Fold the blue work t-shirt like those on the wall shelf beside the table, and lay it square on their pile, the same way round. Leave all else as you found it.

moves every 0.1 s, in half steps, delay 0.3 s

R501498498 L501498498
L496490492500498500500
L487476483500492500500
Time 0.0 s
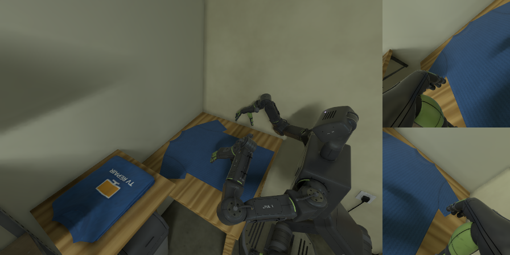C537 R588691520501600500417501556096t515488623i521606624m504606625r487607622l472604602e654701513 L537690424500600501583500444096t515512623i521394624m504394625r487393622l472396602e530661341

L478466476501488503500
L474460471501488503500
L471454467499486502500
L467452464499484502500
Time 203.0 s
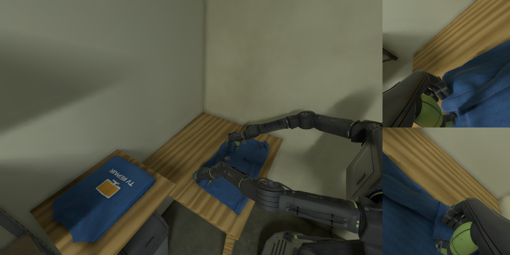C537 R566727491496600503417495556031t515524624i521570625m504570625r487570621l472572609e659652467 L511727422496600503583505444034t515478624i521429625m504429626r487428622l473426609e564645345

R501500498
Ri500500501
hold
hold
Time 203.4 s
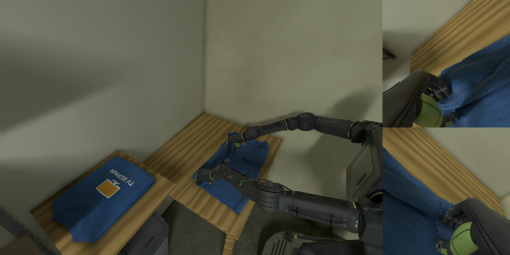C537 R566730491496600503417495556031t515524624i521570625m504570625r487570621l472572609e659654466 L511730422496600503583505444034t515478624i521429625m504429626r487428622l473426609e565648346

hold
R503498497
hold
Ri499500500
hold
R503498499
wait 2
R503498497
Ri501501499
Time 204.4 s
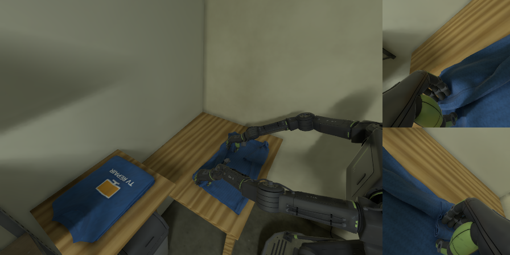C537 R566731491496600503417495556031t515524624i520569626m504570625r487570621l472572609e659654466 L511730422496600503583505444034t515478624i521429625m504429626r487428622l473426609e565648346

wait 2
Ri500501500m500499500r500499500l501498500 L503498497t500498500i500501500m500502500r500502499l500501500
R501500498t500504500i500497500m500496500r500495500l501494500 L501500498t500494500i500505500m500506500r500506499l500505500
R498500499i500497500 L500500500
R497500501t500504500i500498500m500496500r500495500l500495500 L500500500t500495500i500505500m500506500r500505500l500505500
R497500501t500504500i500498501m500496500r500495500l500496500 L500500500t500496500i500505500m500506500r500504500l500505500
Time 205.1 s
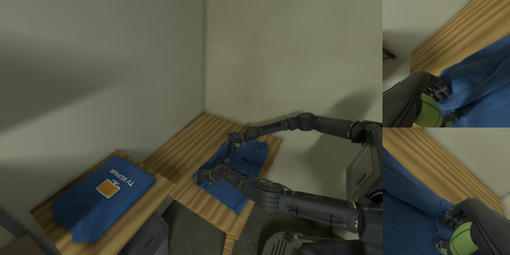C537 R566731491496600503417495556031t515524624i521570625m504570625r487570621l472572609e659654467 L511730422496600503583505444033t515477624i521429625m504429626r487428622l473426609e565648346

R498498499i500498501m500496500r500495500l500496500 L500498500t500496500i500505500m500506500r500504500l500505500
R498498499t500503500i500498501m500496500r500495500l500496500 L500498500t500496500i500505500m500506500r500504500l500505500
R498498499t500503500i500496500m500496500r500495500l500496500 L498498499t500496500i500505500m500506499r500504500l500505500
R498500499t500504500i500496500m500496500r500495500l500496500 L498498499t500496500i500505500m500506499r500504500l500505500
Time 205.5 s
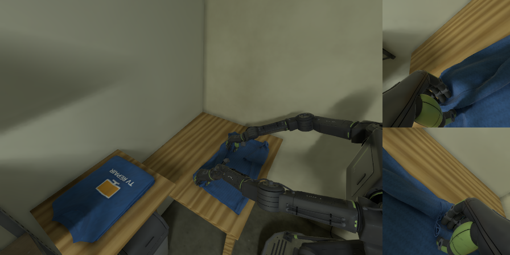C537 R565731492496600503417495556022t515528624i521566625m504565625r487564622l473565609e658654466 L510731423496600503583506444021t515471624i521435625m504436626r487435621l472432609e566649347

R497498501t500504500i500496500m500496500r500495500l500496500 L500498500t500495500i500505500m500506500r500504500l500505500
R498498499t500504500i500496500m500496500r500495500l500496500 L500498500t500495500i500506500m500505500r500504500l500505500
R498498499t500504500i500496500m500496500r500495500l500496500 L500498500t500494500i500506500m500505500r500504500l500505500
R498500499t500504500i500496500m500496500r500495500l500495500 L500498500t500494500i500506500m500506500r500505500l500505500
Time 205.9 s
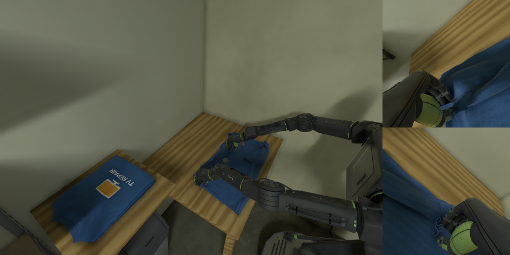C537 R564731492496600503417495556014t515532624i521561625m504560625r487558622l473560609e657655465 L509731423496600503583505444010t515467625i521441626m504443625r487440621l472439609e567650349

Rt500504500i500496500m500496500r500495500l500495500 Lt500493499i500507499m500505500r500505500l500505500
Rt500505500i500496500m500495500r500495500l500495500 Lt500491499i500507498m500504500r500505500l500505500
Rt500506500i500496500m500495500l500496500 Lt501488497i499506498m501503499r500507500l500505500
Rt500507500i500495500m500495500 Lt502477492i498511496m501506497
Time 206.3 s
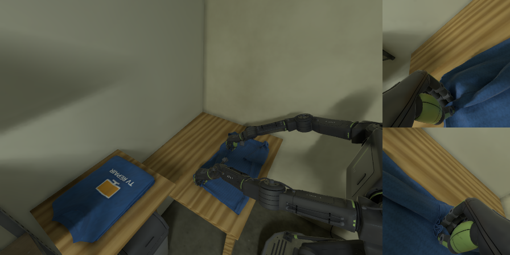C537 R563731493496600503417495556006t515536624i521557625m504556625r487552622l472556609e655655464 L508731424496600503583505444002t515464625i521446626m504449625r487444621l472444609e568651350

Rt500506499i500494499m500494499 Lt504466485i497517492m501510494
Rt500504498i500493498m500494499 Lt504464483i498519491
Rt501513496m500496498
Rt502525491i499489495m500494496 Li495518492
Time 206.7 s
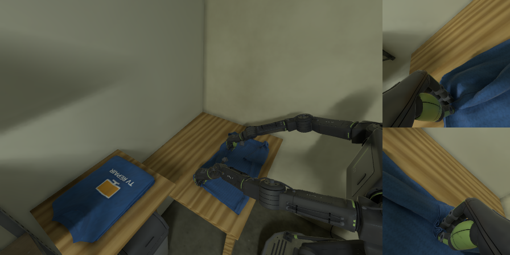C537 R563731493496600503417495556001t515537626i521554626m504552626r487547622l472550609e655655464 L508731424495600503583506444000t515463626i521448626m504450626r487452622l472451609e569651351

R503500497t504536485i498484493m501492495 Li497519492
Rt504537483i498482492m501490494
Ri497482492 Lt503465484i496519491m503510495
hold
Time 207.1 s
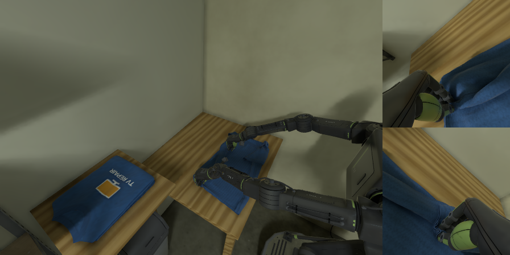C537 R563731493496600503417495556000t515537626i521552626m504551626r487547622l472549609e655655464 L508731424495600503583506444000t515461625i522448626m502451626r487453621l472451609e569651351

Rt504534484m501490495
hold
R504496499 L504496495
R510486501 L505486491
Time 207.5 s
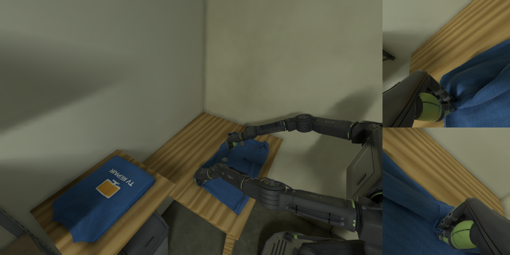C537 R563731493496600503417495556000t514539625i522552626m503551626r487547622l472549609e655655464 L508731424495600503583506444000t515461625i522448626m502451626r487453621l472451609e569651351

R516474503 L507476485i498521491
R520464502 L510468482
R523460501 L512466481
R523460501e523476520 L512464481e481464479
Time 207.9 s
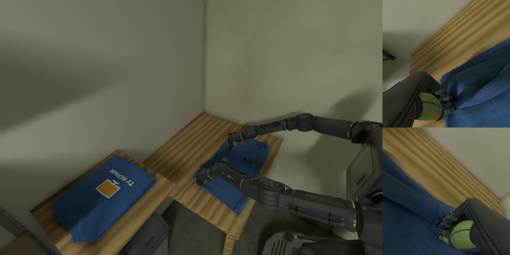C537 R564729493496600503417495556000t514539625i522553626m503551626r487547622l472549609e656654465 L508729424496600503583505444000t515460625i521447626m502451626r487453621l472451609e567650349

R522460503e522474518 L512464483
R522460505 L511466485
R522464503 L509468484
R520466502 L509470484
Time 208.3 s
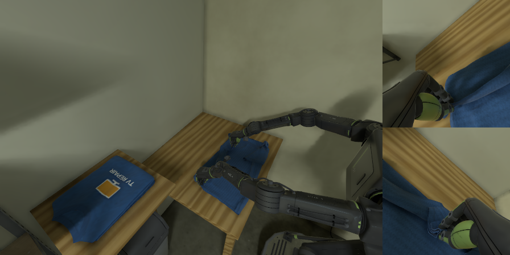C537 R569721494496600503417495556000t514539625i522553626m503551626r487547622l472549609e663650470 L511723420496600503583506444000t515461625i521448626m502451626r487453621l472451609e562642343

R516472501 L509476486
L505486491
R503494499
hold
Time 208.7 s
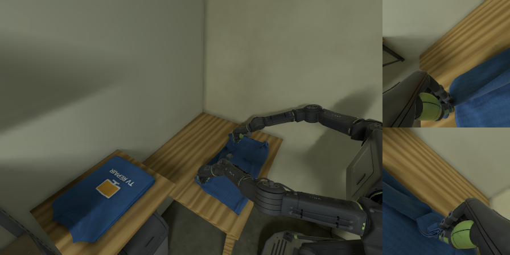C537 R573714496496600503417495556000t514539625i522553626m503551626r487547622l472549609e668645474 L512716418496600503583505444000t515461625i521448626m502451626r487453621l472451609e559636337

hold
L503498497
hold
hold
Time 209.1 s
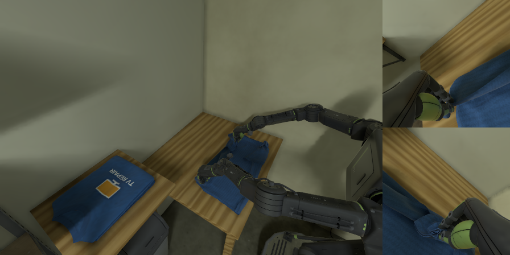C537 R573713496496600503417495556000t514540625i522553626m503551626r487547622l472549609e669644474 L512716417496600503583505444000t515461625i521448626m502451626r487453621l472451609e558635336

hold
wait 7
R504492499 L502482494
R508488501 L501466492501500503500
R511484504 L501454490
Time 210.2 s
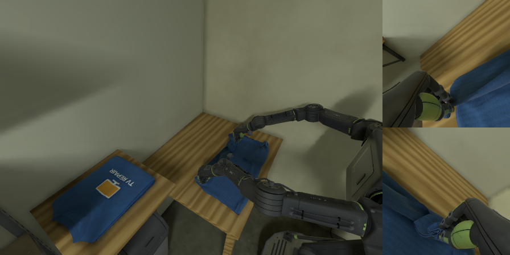C537 R573713496496600503417495556000t514540625i522553626m503551626r487547622l472549609e670644474 L513716417496600503583505444000t515461625i521448626m502451626r487453621l472451609e558635336

R511482504 L502452488501500503500
R513480504 L500450487503500503500
R513480504 L499448489503500503500e497470484
R511480504 L499446489501500503500e499466485
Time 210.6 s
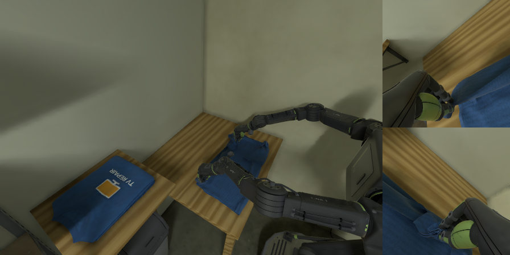C537 R575712496496600503417495556000t514540625i522553626m503551626r487547622l472549609e671644475 L512710416495600504583506444000t515461625i521448626m502451626r487453621l472451609e557631333

R513480506 L502446488501500503500e499468485
R513480504 L502446488501500503500
R513482504 L502448488501500503500
R513482504 L501448490503500503500
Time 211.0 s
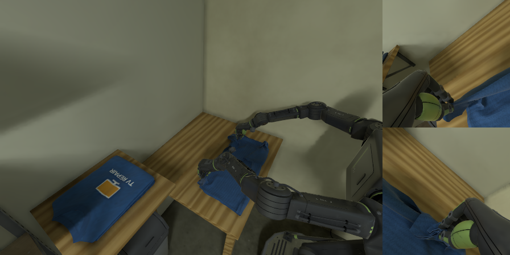C537 R577708498496600503417495556000t514540625i522553626m503551626r487547622l472549609e674642476 L512699414493600506582509444000t515461625i521448626m502451626r487453621l472451609e556624329

R511482504 L500452487
R510484503 L501458490501500503500
R510486503 L501462492
R506490502 L502478494
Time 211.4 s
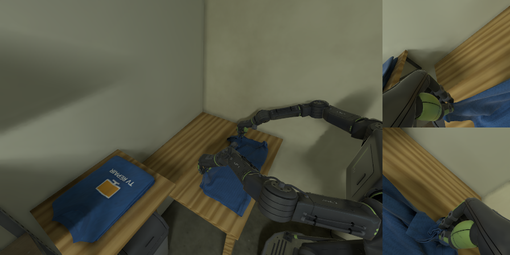C537 R580705500496600503417495556000t514540625i522553626m503551626r487547622l472549609e677640477 L512688413490599507582512444000t515461625i521448626m502451626r487453621l472451609e556618324

L501490496
hold
hold
hold
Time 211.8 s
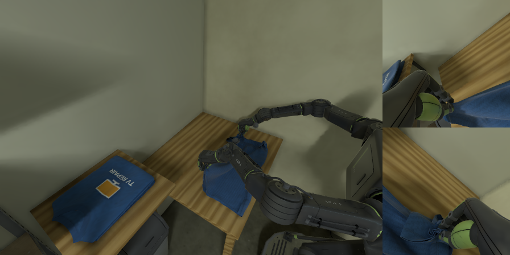C537 R581702501496600503417495556000t514540625i522553626m503551626r487547622l472549609e679639478 L512681411489599508582513444000t515461625i521448626m502451626r487453621l472451609e556615321

R503498497 L501498496501500503500
hold
L501498498500500500500
hold
hold
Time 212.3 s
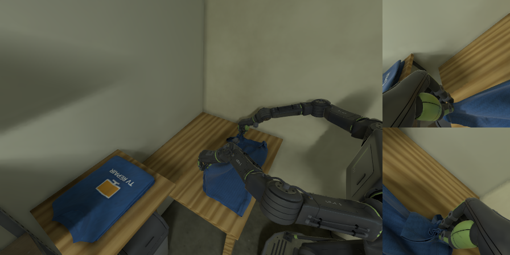C537 R581702501496600503417495556000t514540625i522553626m503551626r487547622l472549609e679639478 L512681411488599508582514444000t515461625i521448626m502451626r487453621l472451609e556615321

hold
hold
hold
hold
R492492504503500503500 L496504505502500501500
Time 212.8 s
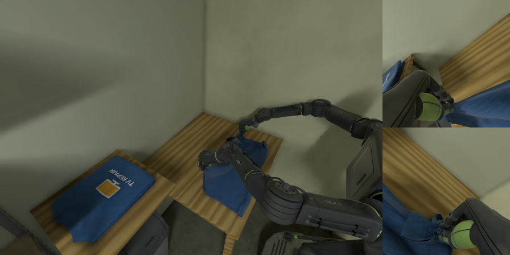C537 R581702501496600503417495556000t514540625i522553626m503551626r487547622l472549609e679639478 L511681411489599508582514444000t515461625i521448626m502451626r487453621l472451609e556615321

R482486509 L491510516503500503500
R477484513503500505500e475494494 L487516521e504512533
R474484515504500506500 L484518522503500503500
R474484517506500506500 L486520523503500505500
R471484518506500508500 L486522523503500505500
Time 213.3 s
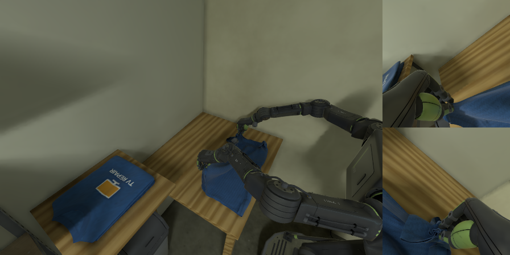C537 R579701502494600504417493556000t514540625i522553626m503551626r487547622l472549609e677639478 L510682414487599509582516444000t515461625i521448626m502451626r487453621l472451609e556616323

R471486518504500508500 L484522522503500505500
R471490518504500508500 L482524522503500505500
R469492517506500508500 L485528520504500506500
R469494519506500506500 L485528520
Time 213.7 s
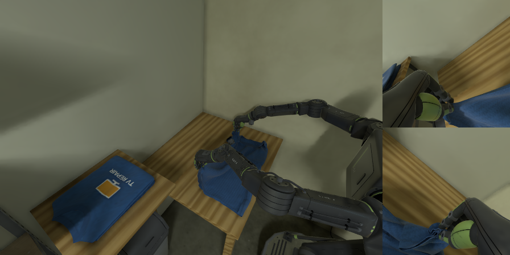C537 R572698507489599508418487555000t514540625i522553626m503551626r487547622l472549609e673638476 L506688420485598511581519445000t515461625i521448626m502451626r487453621l472451609e557620330

R469496517504500506500 L484528518503500503500
R472498516504502506500 L486528517503500503500
R474498517504502508500 L487528513503498503500
R474496515504500506500 L488526511503500505500
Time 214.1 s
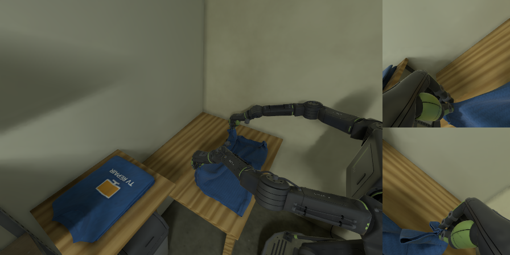C537 R566697511485598511418482555000t514540625i522553626m503551626r487547622l472549609e666640474 L503693424482598512581522445000t515461625i521448626m502451626r487453621l472451609e558626336

R477496513504500506500 L491526510503500505500
R480496510504500506500 L493522508
R490496505 L497512503
R498496499
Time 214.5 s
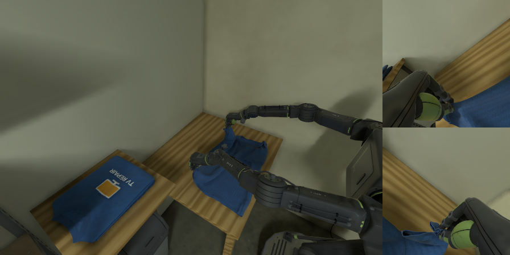C537 R558697516480597513420476555000t514540625i522553626m503551626r487547622l472549609e659642470 L499701428479597514580525445000t515461625i521448626m502452626r487453621l472451609e560633342

hold
R504496495
hold
hold
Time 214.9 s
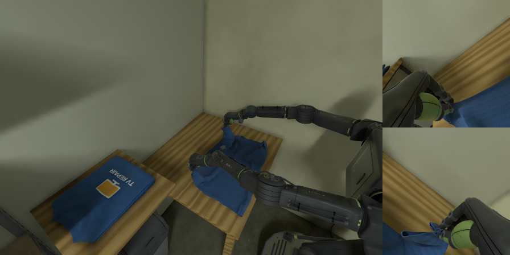C537 R556697518479597515420474554000t514540625i522553626m503551626r487547622l472549609e655642468 L498703430479597514580526446000t515461625i521448626m502452626r487453621l472451609e562636345

hold
R502496492
hold
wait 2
R503496497
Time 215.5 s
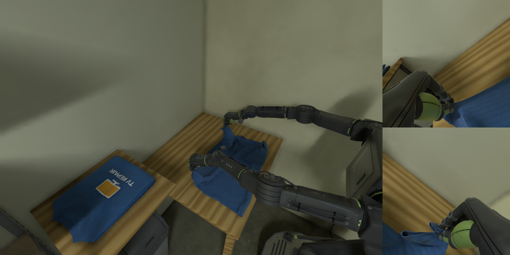C537 R556697518479597515420474554000t514540625i522553626m503551626r487547622l472549609e655643468 L498703430479597514580526446000t515461625i521448626m502452626r487453621l472451609e562636345

hold
hold
R504496495
hold
hold
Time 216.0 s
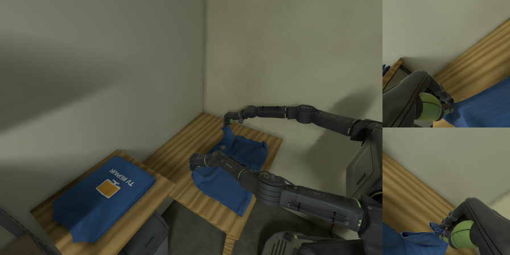C537 R556697518479597515420474554000t514540625i522553626m503551626r487547622l472549609e655642468 L498703430479597514580526446000t515461625i521448626m502452626r487453621l472451609e562636345

hold
R504496495 L504498495
R504496493 L506498494 B501500500
R509496492 L509496492 B503500500
R511496491 L509496490 B505500500
R512498489 L512498489e496494494 B506500500
R515498486e514494509 L514498488e492490491 B508500500
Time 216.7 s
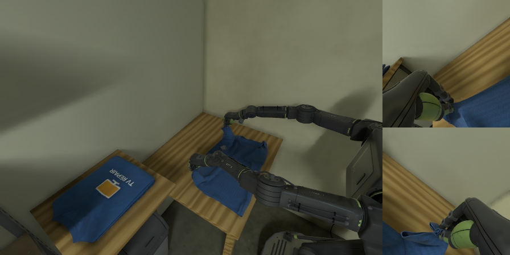C537 R556697518479597515420474554000t514540625i522553626m503551626r487547622l472549609e655642468 L498703430479597515580526446000t515461625i521448626m502452626r487453621l472451609e562636345

R519498485e518492510 L519496487e492488487 B510500500
R519496485 L520498483 B511500500
R521498481 L522498484 B512500500
R525496481 L523496482 B513500500
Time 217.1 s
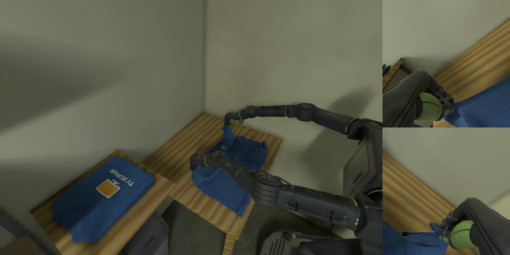C537 R556697518479597515420474554000t514540625i522553626m503551626r487547622l472549609e657642472 L498703429479597515580526446000t515461625i521448626m502452626r487453621l472451609e558634344

R525496481 L527496481 B514500500
R528498480 L528498480 B515500500
R528498480 L528498480 B516500500
R528498480 L526498479 B516500500
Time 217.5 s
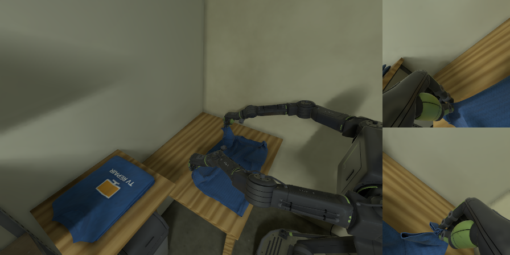C537 R556697518479597515420474554000t514540625i522553626m503551626r487547622l472549609e659641478 L498703429479597514580526446000t515461625i521448626m502452626r487453621l472451609e552632342

R528498480 L526498479 B516500500
R528498478 L528498480 B516500500
R528498478 L528498480 B516500500
R528498480 L528498480e497494484 B516500500
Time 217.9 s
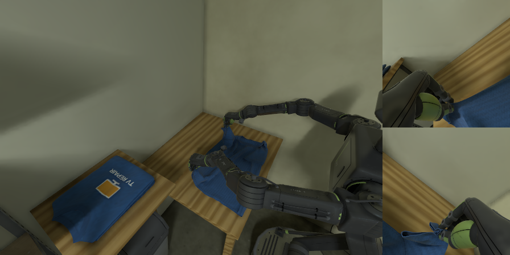C537 R556697517479597515420474554000t514540625i522553626m503551626r487547622l472549609e661641484 L498703429479597514580526446000t515461625i521448626m502452626r487453621l472451609e544631340

R527496481 L527498481e497494489 B515500500
R525496483 L525498483e498494487 B514500500
R523498482 L523498480 B513500500
R521498481 L523498482 B513500500
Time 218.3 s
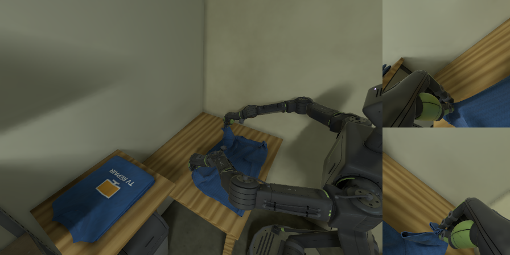C537 R556697517478596515420474554000t514540625i522553626m503551626r487547622l472549609e662642490 L498703429479597515580526446000t515461625i521448626m502452626r487453621l472451609e537630339

R521498486 L519498485 B511500500
R516498488 L514498488 B510500500
R514496488 L514498488 B508500501
R512496489 L514498490 B507500501
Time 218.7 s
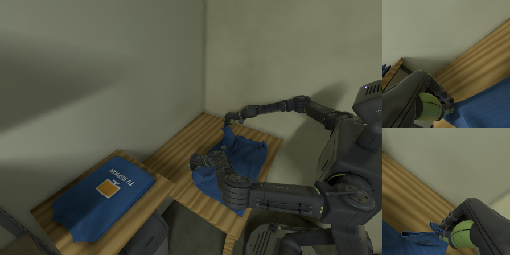C537 R556697517479597515420474554000t514540625i522553626m503551626r487547622l472549609e662642494 L498703429479597515580526446000t515461625i521448626m502452626r487453621l472451609e532629339

R509498490 L509498492 B505500500
L506498494
R503496497 B501500500
hold
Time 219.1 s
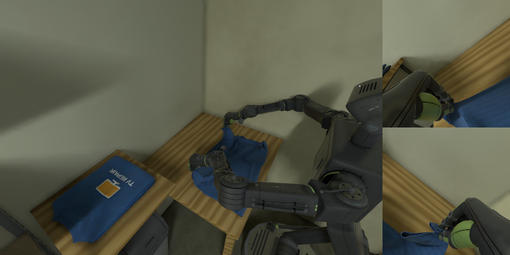C537 R556697517479597515420474554000t514540625i522553626m503551626r487547622l472549609e662642497 L498703429479597515580525446000t515461625i521448626m502452626r487453621l472451609e528629339

L501496498501500503500
R501498498
L501500498500500500500
hold
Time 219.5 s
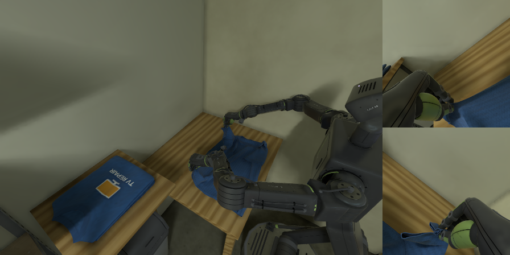C537 R556697517479597515420474554000t514540625i522553626m503551626r487547622l472549609e662642497 L498703429479597515580526446000t515461625i521448626m502452626r487453621l472451609e528629339

hold
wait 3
R494504504501500503500 L496502501
R486512512503500503500 L490506505
R480516517503500505500 L487510506499500497500
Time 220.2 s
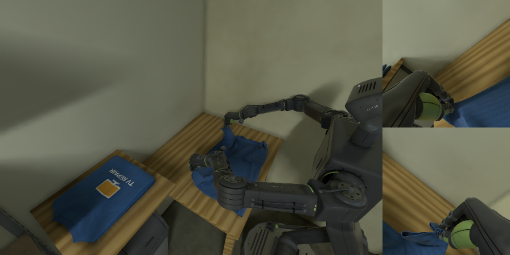C537 R556697517479597515420474554000t514540625i522553626m503551626r487547622l472549609e662642497 L498703429479597515580526446000t515461625i521448626m502452626r487453621l472451609e528629339

R477516518504500506500 L485510508
R479516520504500506500 L484510510
R479518520504500508500 L485510508500500500500
R477520524506500508500 L485512508
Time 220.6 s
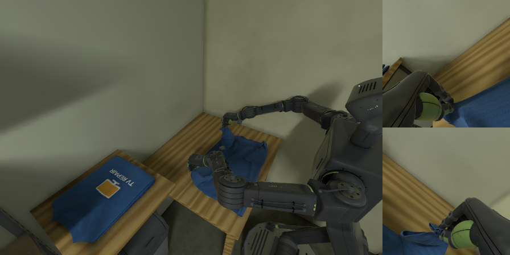C537 R553699520476596516421472554000t514540625i522553626m503551626r487547622l472549609e659644497 L496705430479597514580525446000t515461625i521448626m502452626r487453621l472451609e528630341

R476522522504500506500 L484512510501500498500
R474520523504500506500 L484512512499500497500
R474520523506500508500 L482512509
R476520522506500508500 L485514508
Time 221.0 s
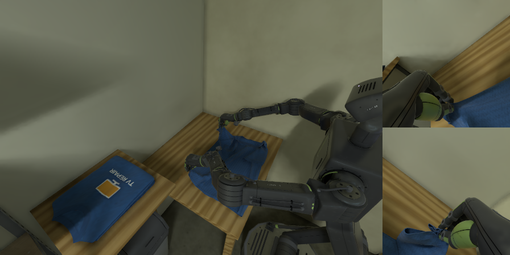C537 R548704526472594519422466553000t514540625i522553626m503551626r487547622l472549609e654648495 L492708433480597514580524445000t515461625i521448626m502452626r487453621l472451609e529633344

R476518522504500508500 L485512508501500498500e507504525
R479516520504500506500 L485510508e507504525
R479516519504500506500 L485508508498500499500e508510521
R482516517504502506500 L489512507e508516520
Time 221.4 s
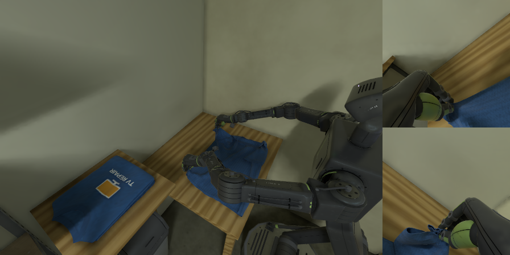C537 R542709531467592522424461551000t514540625i522553626m503551626r487547622l472549609e648653492 L489712435481597513581523445000t515461625i521448626m502452626r487453621l472451609e530635348

R485512514503502505500 L489506507e507510523
R492506506501500503500 L494504500e505508512
R498498499
R503496497502500501500 L503498497
